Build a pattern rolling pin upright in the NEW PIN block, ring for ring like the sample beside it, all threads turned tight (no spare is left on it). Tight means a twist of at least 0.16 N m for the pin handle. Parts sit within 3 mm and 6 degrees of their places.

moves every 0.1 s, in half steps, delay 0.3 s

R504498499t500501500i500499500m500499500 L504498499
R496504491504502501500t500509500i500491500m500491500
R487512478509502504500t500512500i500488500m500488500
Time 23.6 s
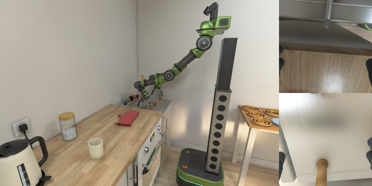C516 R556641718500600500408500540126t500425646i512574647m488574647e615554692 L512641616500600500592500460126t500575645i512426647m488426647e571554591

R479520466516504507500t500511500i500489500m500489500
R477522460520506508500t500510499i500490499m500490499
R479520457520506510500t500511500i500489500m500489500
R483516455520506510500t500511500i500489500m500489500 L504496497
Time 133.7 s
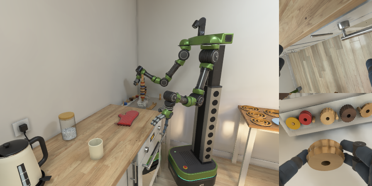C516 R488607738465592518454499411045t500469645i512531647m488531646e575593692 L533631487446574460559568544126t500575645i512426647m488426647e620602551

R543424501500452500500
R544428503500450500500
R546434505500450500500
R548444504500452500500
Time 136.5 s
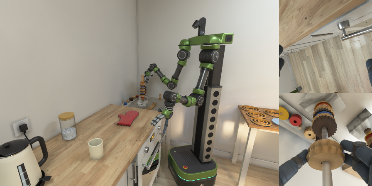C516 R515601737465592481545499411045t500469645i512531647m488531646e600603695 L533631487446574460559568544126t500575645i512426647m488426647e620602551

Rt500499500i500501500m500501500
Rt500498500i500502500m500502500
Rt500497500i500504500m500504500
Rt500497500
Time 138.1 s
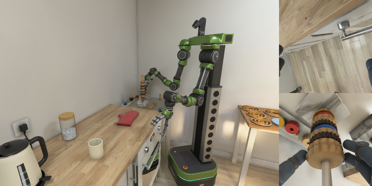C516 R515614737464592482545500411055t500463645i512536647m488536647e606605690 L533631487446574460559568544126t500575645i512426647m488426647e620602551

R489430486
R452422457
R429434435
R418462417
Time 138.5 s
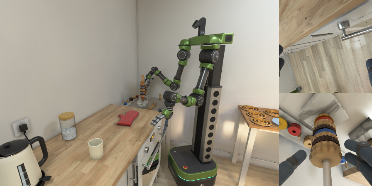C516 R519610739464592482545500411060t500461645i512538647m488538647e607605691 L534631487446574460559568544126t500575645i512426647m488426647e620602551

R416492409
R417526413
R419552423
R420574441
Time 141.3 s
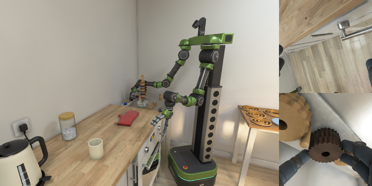C516 R470652724464591482546500411046t500468645i512531647m488531646e581596692 L534631487446574460559568544126t500575645i512426647m488426647e620602551

R505412503t500509498i500491498
R507386507
R513372516
R520370527
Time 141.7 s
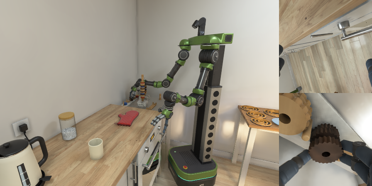C516 R470648724464591482546500411043t500470645i512531647m488529646e581596692 L533631487446574460559568544126t500575645i512426647m488426647e620602551

R528372537500498498500
R535374542
R543376540
R550378537500500498500
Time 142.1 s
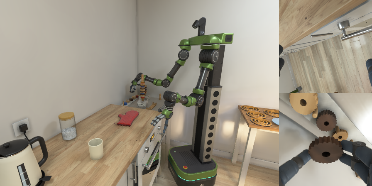C516 R472627727464591482546501411043t500470645i512531646m488529646e581595693 L533631487446574460559568544126t500575645i512426647m488426647e620602551

R559380531
R566382525502500498500
R573386518
R580390512
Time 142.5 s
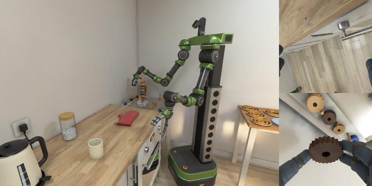C516 R479607733465592482546500411043t500470645i512531646m488529646e579594697 L533631487446574460559568544126t500575645i512426647m488426647e620602551

R591400508500500498500
R601410504
R611436502
R613462501
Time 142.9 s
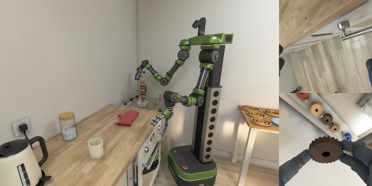C516 R491588737465592482546501411043t500470645i512531646m488529646e578592701 L533631487446574460559568544126t500575645i512426647m488426647e620602551

R594496501
R568518502
R539524502
hold
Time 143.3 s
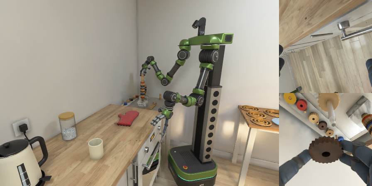C516 R509577737465592482546500411043t500470645i512531646m488529646e581593704 L533631487446574460559568544126t500575645i512426647m488426647e620602551

hold
hold
hold
hold
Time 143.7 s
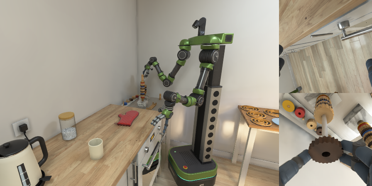C516 R515580737466592482546500411043t500470645i512531646m488529646e587596703 L533631487446574460559568544126t500575645i512426647m488426647e620602551

R500508498
R498520498
R498528498
R500530498
R502530500
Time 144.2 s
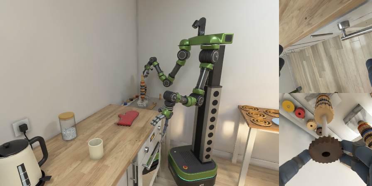C516 R515581737466592482546500411043t500470645i512531646m488529646e588597702 L533631487446574460559568544126t500575645i512426647m488426647e620602551

R504536499
R504554499
R502574500
R502590500
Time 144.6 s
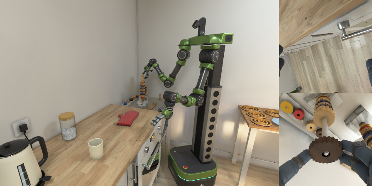C516 R515587737466592482546500411042t500470645i512531646m488529646e590598700 L533631487446574460559568544126t500575645i512426647m488426647e620602551

R502590500500500500500
R504574499
R504552499t500507499i500493499m500495499
R502530500t500502500i500498500m500498500
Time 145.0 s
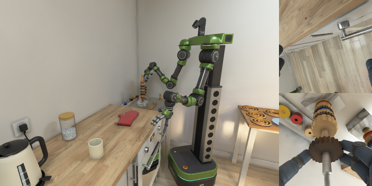C516 R515599737466592482546500411043t500470645i512531646m488529646e597601696 L533631487446574460559568544126t500575645i512426647m488426647e620602551

Rt500499500i500501500m500501500
Rt500498500i500502500m500502500
Rt500497500i500503500m500504500
Rt500496500i500504500m500504500
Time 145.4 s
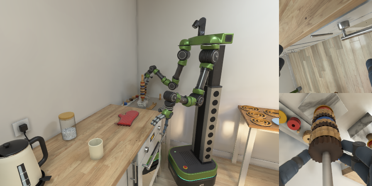C516 R515608737466592482546500411044t500469645i512531647m488529647e602604693 L533631487446574460559568544126t500575645i512426647m488426647e620602551

hold
Ri500502500m500503500
hold
Rt500499500
hold
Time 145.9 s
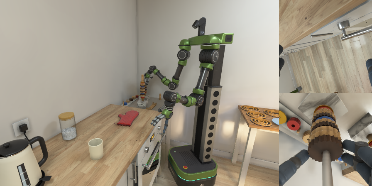C516 R515608737466592482546500411053t500465645i512535647m488534647e603604692 L533631487446574460559568544126t500575645i512426647m488426647e620602551

hold
R527494513t500496500i500503500m500504500
R551486528i500504500
R562464553501496496500i500503500
R553444569502494491500
R512438587507490486500
R467446597512490481500
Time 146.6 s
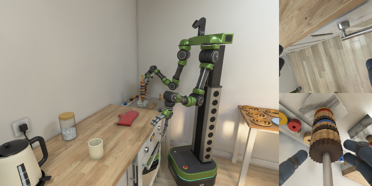C516 R516608738466592482546500411057t500463645i512537647m488536647e604604693 L533631487446574460559568544126t500575645i512426647m488426647e620602551

R424466595514488479500
R398482588516490478500
R387492578516490480500
R386496570515490483500
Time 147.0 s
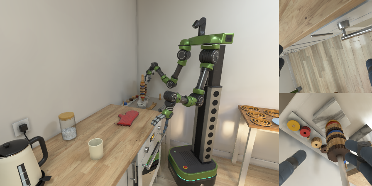C516 R522599752473595484550499413061t500461645i512538647m488538646e597600702 L534631487446574460559568544126t500575645i512426647m488426647e620602551

R403496557513492485500
R425498542510494490500
R456498523
R482498510506498499500
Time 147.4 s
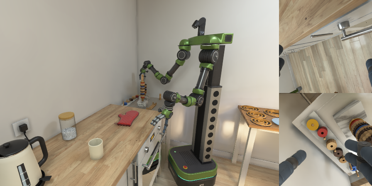C516 R507597765485598489555500416061t500460645i512538647m488538646e579589713 L533631487446574460559568544126t500575645i512426647m488426647e620602551

hold
hold
hold
hold
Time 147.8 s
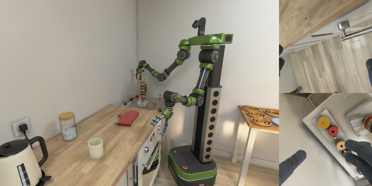C516 R494597772491599494558500418061t500460645i512538647m488538646e572581717 L533631487446574460559568544126t500575645i512426647m488426647e620602551

hold
B500501500
R502498500 B503508500
B509520500
B516535499
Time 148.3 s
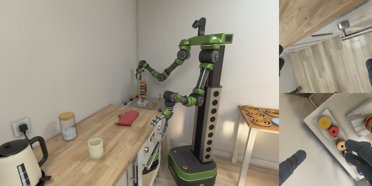C516 R494597772491599495558501419061t500460645i512538647m488538646e572582716 L533631487446574460559568544126t500575645i512426647m488426647e620602551

B521547499
B524554500
B524555500
B522550500
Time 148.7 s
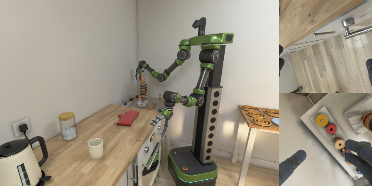C516 R493597766491599494558501418061t500460645i512538647m488538646e570582708 L532630481446573459559568544126t500575645i512426647m488426647e618602543

B518541499
B513528500
B506513500
hold
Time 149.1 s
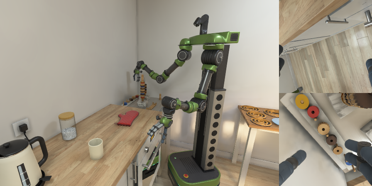C516 R487596739491600496558502418061t500460645i512538647m488538646e565582685 L526632454446574460559567545126t500575645i512426647m488426647e613602520

hold
hold
hold
hold
